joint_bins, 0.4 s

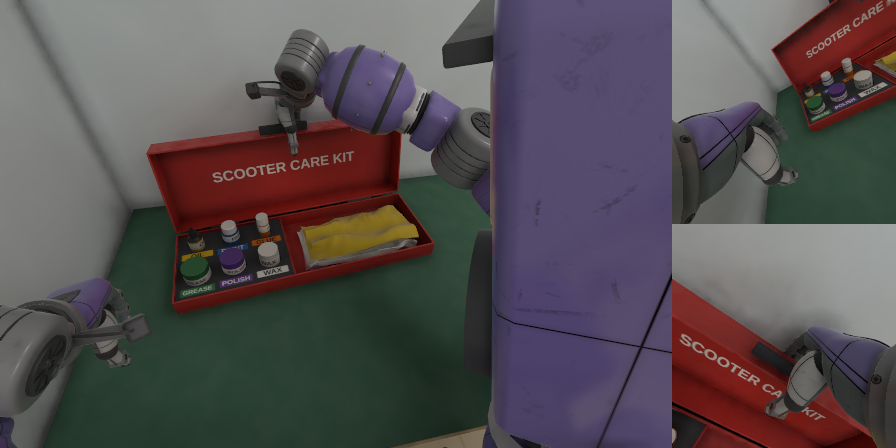R joints 144 13 -85 49 -117 84 -126, 743 -124 195, 6 -3 -100, 93 -36 7, 71, tips 15 4 124, 21 90 125, 4 90 125, -12 91 122. L joints 137 78 -74 121 81 -75 35, 509 285 142, 9 -2 -100, -98 17 -9, 43, tips 14 -17 124, 21 -76 125, 4 -76 125, -13 -77 122. Torso joints 249. Base. Camera 163 197 550, 58 -45 -68, -61 -79 0

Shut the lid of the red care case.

128 132 129 135 128 128 130 168 128 133 128 128 125 128 128 127 128 128 124 128 128 128 128 128 128 128 128 115 128 128 128 128 128 128 128 128 128 128 128 128 128 128 128 128
